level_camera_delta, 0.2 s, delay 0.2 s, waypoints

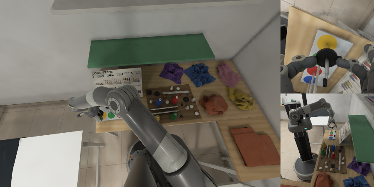R -335 881 246, 15 99 7, -43 0 90, 41, tips 0 -35 158, 30 95 176, 0 30 160, -30 95 176. Base. Head 59 64. Camera 976, 0 90 44, 100 0 0

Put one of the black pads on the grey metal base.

R500555501502500500486t500512495i500500500m500482492r500500500 B500500500 E499500
